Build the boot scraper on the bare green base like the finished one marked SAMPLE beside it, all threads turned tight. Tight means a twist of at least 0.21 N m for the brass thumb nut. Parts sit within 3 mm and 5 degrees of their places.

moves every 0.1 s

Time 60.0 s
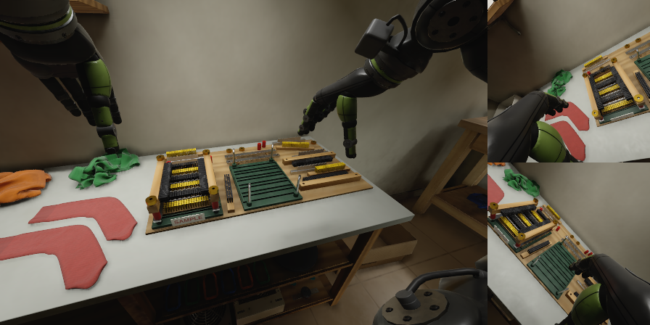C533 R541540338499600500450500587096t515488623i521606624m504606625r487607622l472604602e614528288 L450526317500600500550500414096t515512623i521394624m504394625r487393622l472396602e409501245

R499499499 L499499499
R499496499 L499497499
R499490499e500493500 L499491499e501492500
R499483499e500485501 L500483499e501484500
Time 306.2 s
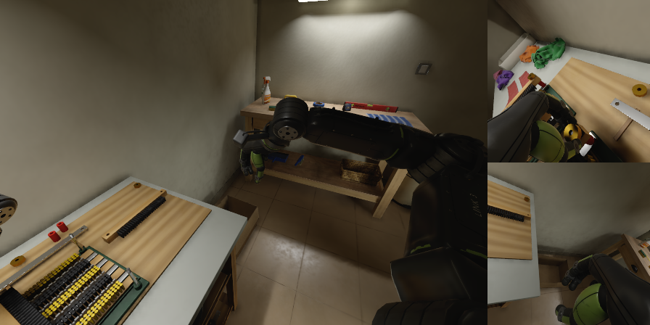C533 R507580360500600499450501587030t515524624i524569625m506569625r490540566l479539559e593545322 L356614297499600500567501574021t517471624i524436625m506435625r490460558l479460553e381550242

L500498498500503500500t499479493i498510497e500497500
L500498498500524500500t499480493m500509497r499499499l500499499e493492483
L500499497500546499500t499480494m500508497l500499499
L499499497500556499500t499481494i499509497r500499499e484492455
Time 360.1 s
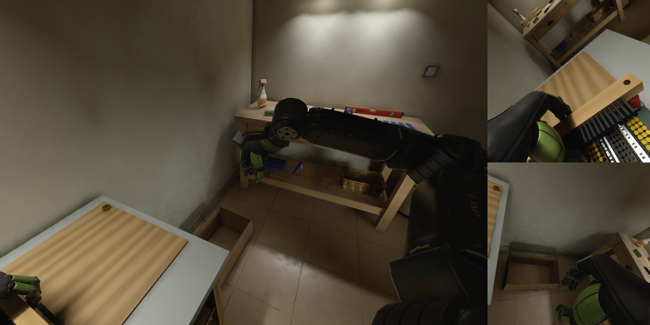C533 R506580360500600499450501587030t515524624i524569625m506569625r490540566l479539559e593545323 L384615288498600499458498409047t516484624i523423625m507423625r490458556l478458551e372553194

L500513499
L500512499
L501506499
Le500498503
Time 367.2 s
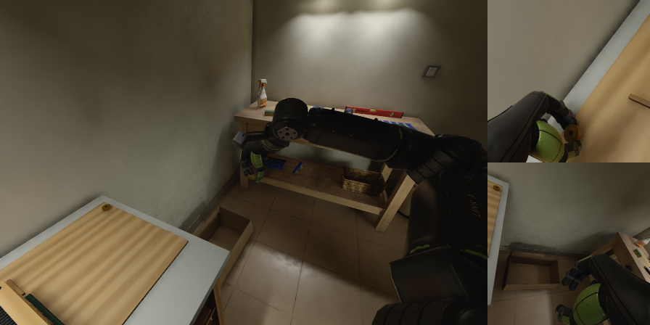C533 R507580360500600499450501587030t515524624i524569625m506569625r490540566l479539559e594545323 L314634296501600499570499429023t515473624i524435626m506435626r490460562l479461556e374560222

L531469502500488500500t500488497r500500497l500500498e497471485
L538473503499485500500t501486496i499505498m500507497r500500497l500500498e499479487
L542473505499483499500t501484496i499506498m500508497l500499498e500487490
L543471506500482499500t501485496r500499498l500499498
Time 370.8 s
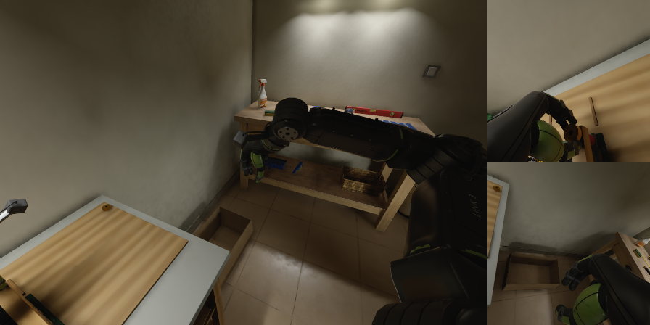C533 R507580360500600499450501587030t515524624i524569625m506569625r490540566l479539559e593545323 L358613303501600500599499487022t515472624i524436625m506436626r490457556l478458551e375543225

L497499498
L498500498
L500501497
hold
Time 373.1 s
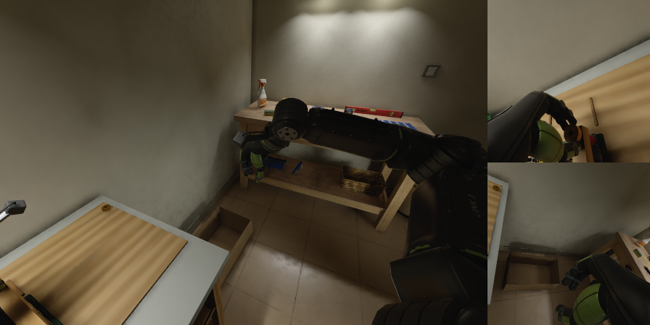C533 R506580360500600499450501587030t515524624i524569625m506569625r490540566l479539559e593545322 L358613302501600500599499487021t514472625i524436625m506436625r490457556l478458551e375544224

hold
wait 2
L500501498
L501501498499504501500
L501501498500524501500e496500482
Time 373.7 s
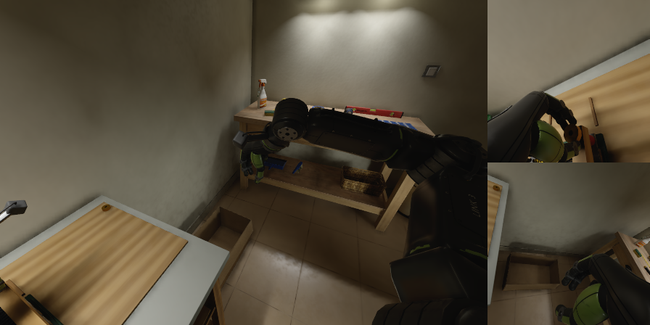C533 R506580360500600499450501587030t515524624i524569625m506569625r490540566l479539559e593545322 L358613302500600500599500484021t514472624i524436625m506436625r490457556l478458551e375544224

L501501498500545500500
L500501498500550500500
L500501498501546500500e496506469
L500501498501543500500
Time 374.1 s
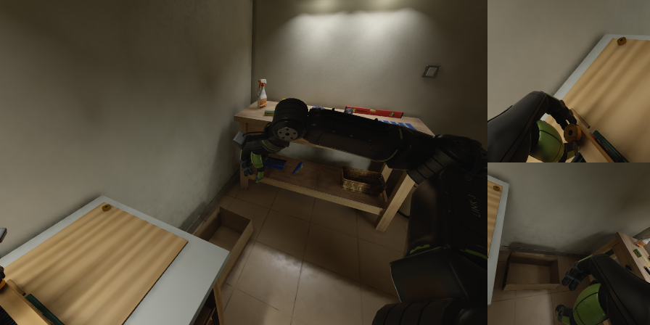C533 R506580360500600499450501587030t515524624i524569625m506569625r490540566l479539559e593545323 L358613303500600499567499426021t514472624i524436625m506436625r490457556l478458551e372546210

L500501498501537500500
L500501498501533500500
L500501499501531500500
L500501499501521500500
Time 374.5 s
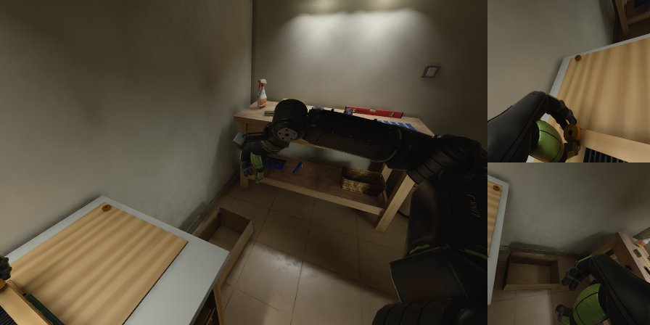C533 R506581360500600499450501587030t515524624i524569625m506569625r490540566l479539559e593545323 L358614302500600500527500404021t514472624i524436625m506436625r490457556l478458551e372548206

L500501499501509500500
hold
hold
Lt500488497i499506499m501506498
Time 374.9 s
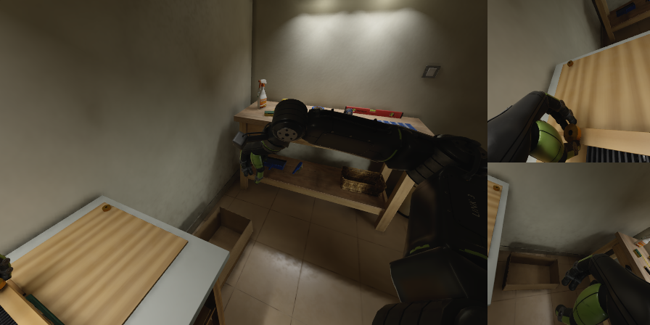C533 R506580360500600499450501587030t515524624i524569625m506569625r490540566l479539559e593545323 L358614303500600500514500401021t514472624i524436625m506436625r490457556l478458551e371549206

Lt500495499i499502500m500503499
L499501501t500501500i500499500m500499500
L499501503t500503500i500497500m499497500
L499501504t500504500i500495500m500495500e501496507
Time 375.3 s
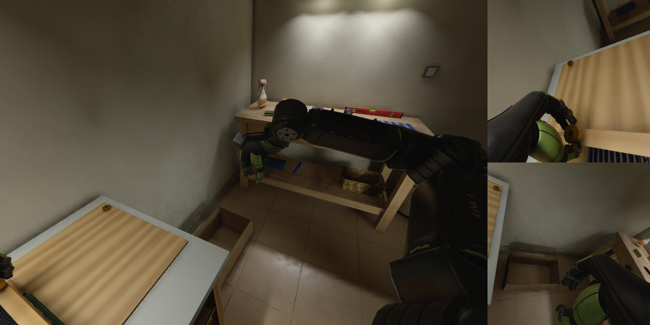C533 R506580360500600499450501587030t515524624i524569625m506569625r490540566l479539559e593545323 L358614304500600500514500401028t514476625i524433625m505434625r490457556l478458551e372549206

L499500505500499500500t500505500i500493500m500492500r500501504l500501503e501495507
L494498504500496500500t501503499e500499507
L489498505500492500500m501496500r500502507l501502506
L488499508500490500500l500501503
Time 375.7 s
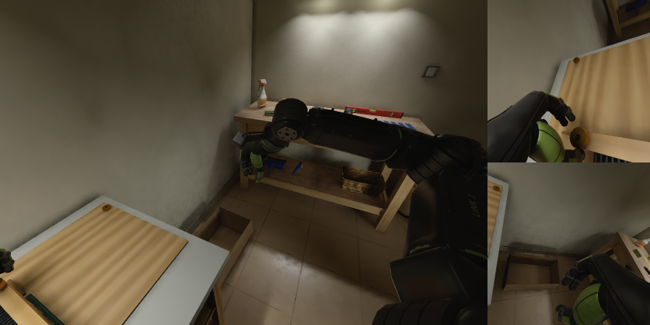C533 R506580360500600499450501587030t515524624i524569625m506569625r490540566l479539559e593545323 L355614306501600500522500402043t516485624i524427625m506427625r490459562l479460555e372548209

L491499511500490500500t499496499r500499503
L497499514500490500500t500493499r500500502l500500502
L502498514500490500500t502491500r500500502
L508498511501490501500t505490500
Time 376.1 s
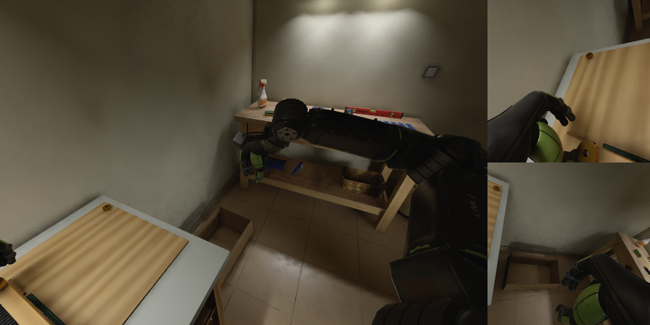C533 R507580360500600499450501587030t515524624i524569625m506569625r490540566l479539559e594545323 L353614311501600499537499407040t509482624i524427625m506427625r490459565l478461558e373547215

L513498507501490501500t507491500r500501501l501500502
L516498500500490500500t510495500r500501501
L516499493499489499500t511502501
L513501486499489500500t509508502
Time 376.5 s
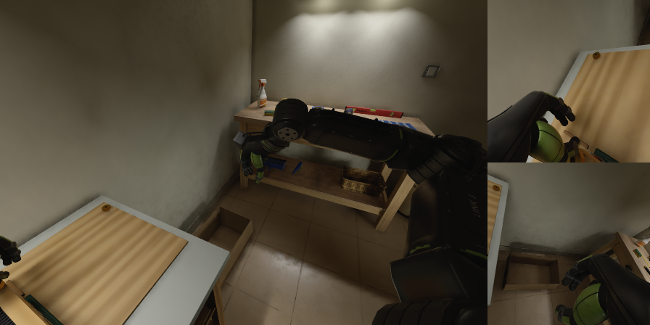C533 R507580360500600499450501587030t515524624i524569625m506569625r490540566l479539559e594545322 L357614311500600500549500413026t516468622i524427625m506427625r490460566l479461559e373544215

L507502482500489500500t505511503
L500501481500489500500t500512502e498505488
L494501483499490500500t496511502
L488501488499490500500t495507501
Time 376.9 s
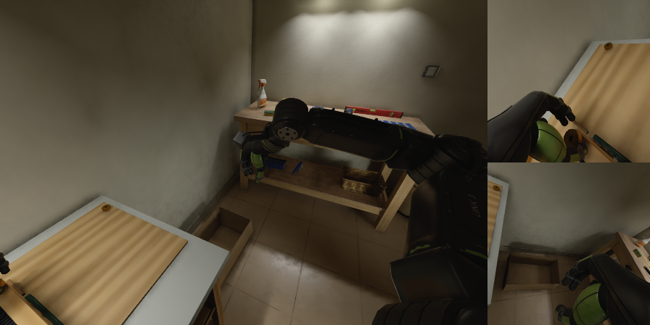C533 R506580360500600499450501587030t515524624i524569625m506569625r490540566l479539559e593545323 L357614305500600500562500422039t522481625i524427625m506427625r490460566l479461559e372545211

L486499494500490500500t494504500
L486499500500490500500t494500500
L487499505500490500500t494497499
L489499509500490500500t496493499
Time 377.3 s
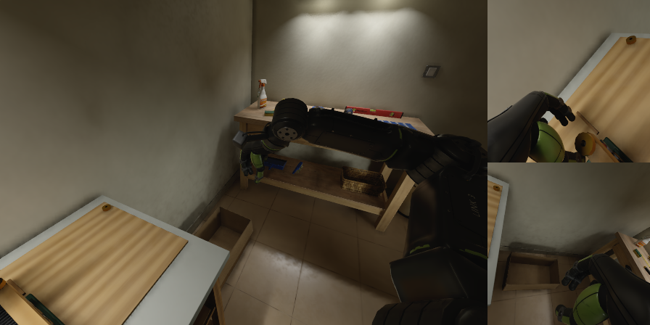C533 R506580360500600499450501587030t515524624i524569625m506569625r490540566l479539559e593545323 L351614304501600500573499432047t514489625i524427625m506427625r490460566l479461559e372545213

L493499512500490500500t499490499
L500498513500491500500t503488499
L507498511501491500500t507488500
L514498507501490501500t510492500
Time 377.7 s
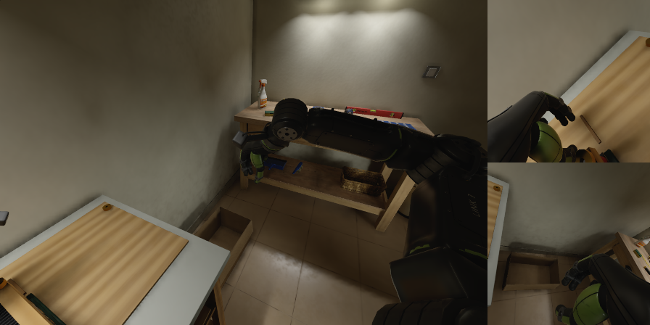C533 R507580360500600499450501587030t515524624i524569625m506569625r490540566l479539559e594545323 L350614309501600500584500445031t508473623i524427625m506427625r490460566l479461559e374545220

L519499502500490500500t511498501
L519500496500490500500t511505502
L517501489499489500500t507512503
L511501484499490500500t502515503e501495500
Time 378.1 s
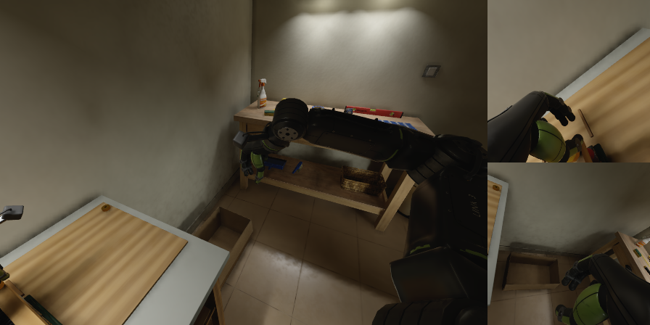C533 R507580360500600499450501587030t515524624i524569625m506569625r490540566l479539559e593545322 L356614306500600500591500459028t523470623i524427625m506427625r490460566l479461559e374544221

L505501481499490500500t497516502e500496496
L497501482500490500500t495513501
L490500486500490500500t494508500
L486500491500490500500t493503500
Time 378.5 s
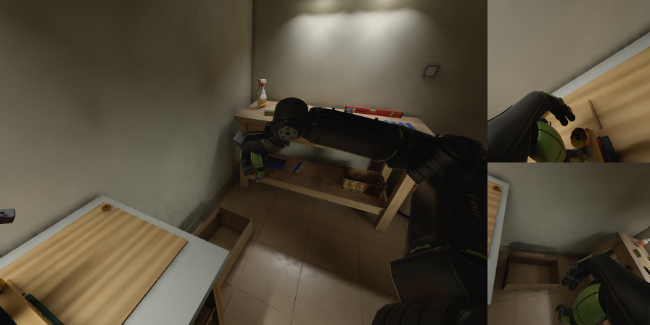C533 R506580360500600499450501587030t515524624i524569625m506569625r490540566l479539559e593545323 L353614301500600500596500473046t519488625i524427625m506427625r490460566l479461559e374543220

L486500497499490500500t494498500
L486500502499490500500t494493500
L488499506500490500500t497489500
L493499510501490500500t502487500
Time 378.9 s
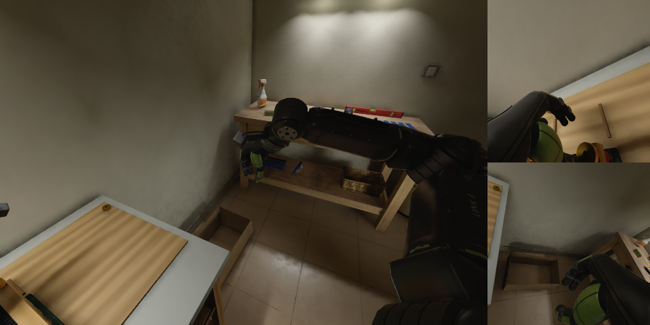C533 R506580360500600499450501587030t515524624i524569625m506569625r490540566l479539559e593545323 L348614301500600499599500489045t506487624i524427625m506427625r490460566l479461559e374544224

L500499512501490500500t507487500
L507499512500490500500t511490500
L514500510500490500500t512496500
L519500504500490500500t512503501e506496516
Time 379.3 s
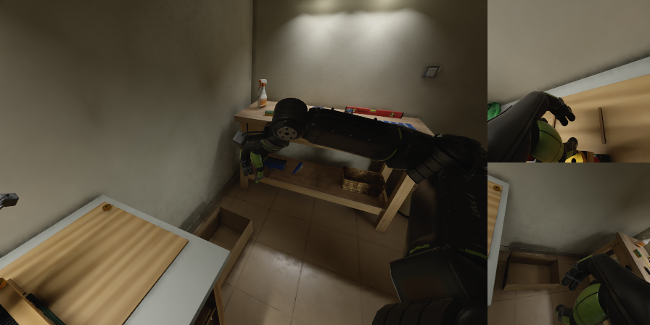C533 R506580360500600499450501587030t515524624i524569625m506569625r490540566l479539559e593545323 L350614305500600500600500504024t514466622i524427625m506427625r490460566l479461559e377544231

L521500498500490500500t509510502
L519500492500490500500t504515503
L514501487499491500500t498516503
L508500490499495500500t495514502
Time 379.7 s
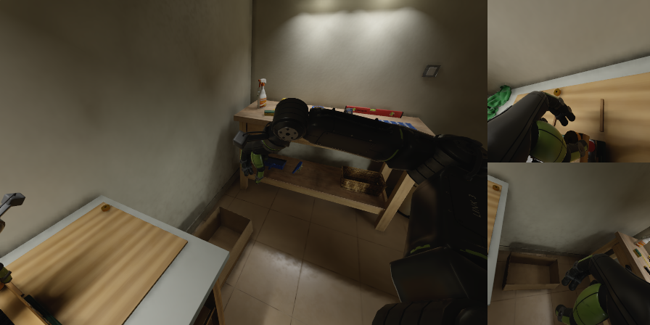C533 R507580360500600499450501587030t515524624i524569625m506569625r490540566l479539559e593545322 L356614302500600500598500518038t524480625i524427625m506427625r490460566l479461559e377543233

Lt494509501
Lt493503500
L500500499t495497500
L500500498500499500500t497495499
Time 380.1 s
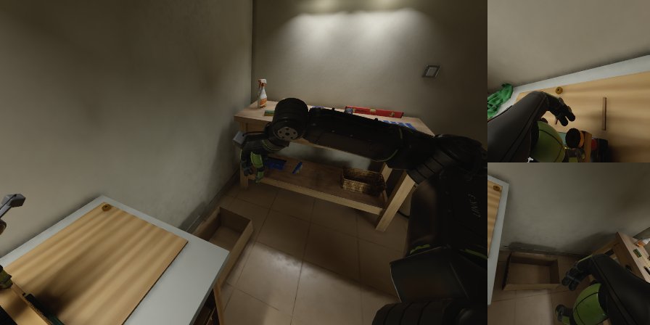C533 R506580360500600499450501587030t515524624i524569625m506569625r490540566l479539559e593545323 L356614302500600500598500519042t516484625i524427625m506427625r490460566l479461559e378543233

L499499493500496500500
L497499487500494500500t499496499
L492499486500493500500t498495500
L486499488500492500500t498493500
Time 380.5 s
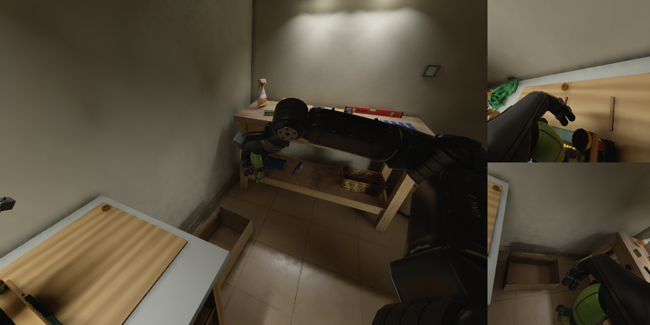C533 R506580360500600499450501587030t515524624i524569625m506569625r490540566l479539559e593545322 L354614297500600500596500527044t514486625i524427625m506427625r490460566l479461559e376543231

L484499493500491500500t499491499
L484499499500492500500t502489499
L487499506501492500500t505489499
L493499511501492500500t508492500
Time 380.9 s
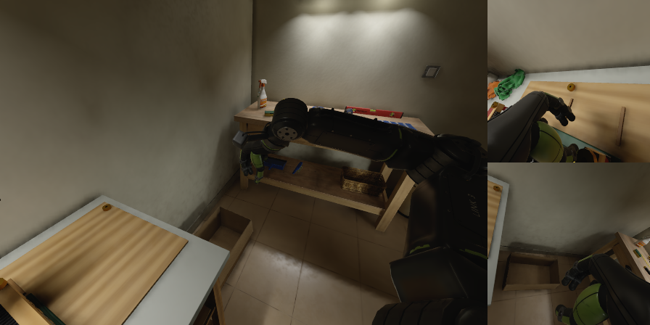C533 R506580360500600499450501587030t515524624i524569625m506569625r490540566l479539559e593545323 L348614298501600500592499539032t510474623i524427625m506427625r490460566l479461559e377545234

L501500513500492501500t508497500
L508499513500492501500t507502501
L514499509500492500500t505506501
L518499504500492500500t503510502
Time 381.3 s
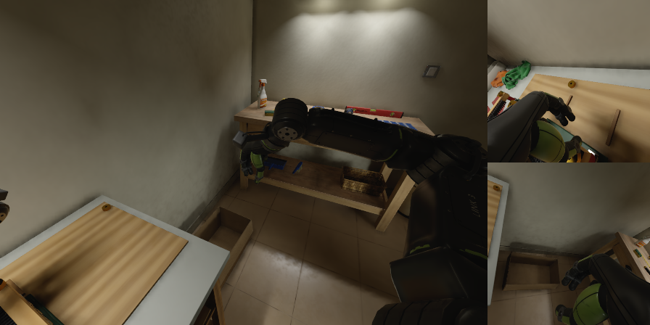C533 R507580360500600499450501587030t515524624i524569625m506569625r490540566l479539559e593545322 L351614302500600500587500550027t521468623i524427625m506427625r490460566l479461559e380546240

L519500498500492500500t499512502e505497509
L517500493500493500500t495513502e502498504
L511499487500492500500t493511501e499500499
L505499483500492500500t492507500
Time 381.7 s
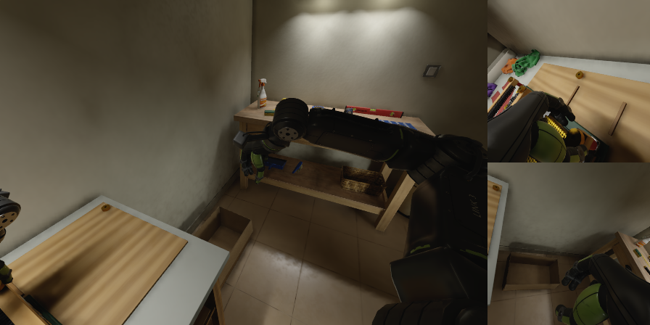C533 R507580360500600499450501587030t515524624i524569625m506569625r490540566l479539559e593545322 L357614299500600500580500560043t521485625i524427625m506427625r490460566l479461559e381545241

L498500482499492499500t491502500
L493499484499492499500t492497499
L488499488500492500500t495493499
L486499494500492500500t499491499
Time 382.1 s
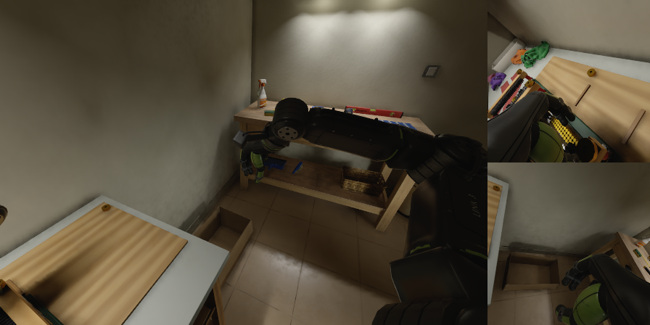C533 R506580360500600499450501587030t515524624i524569625m506569625r490540566l479539559e593545323 L354614294501600500572500569046t507488624i524427625m506427625r490460566l479461559e379546239

L486499500500492500500t503489500
L489499506500492501500t508490500
L494499512501492501500t511493501
L501500515501492500500t512499501
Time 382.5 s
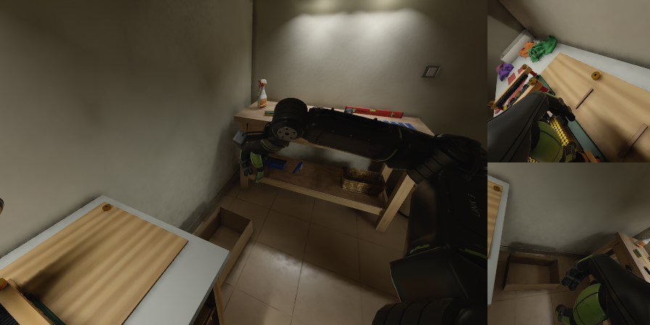C533 R506580360500600499450501587030t515524624i524569625m506569625r490540566l479539559e593545323 L350614297500600500563500577029t510470622i524427625m506427625r490460566l479461559e381548244

L509501514500492500500t511505502
L514500512500492500500t508509502
L518500507500493500500t503512502
L519500500500493500500t498512502
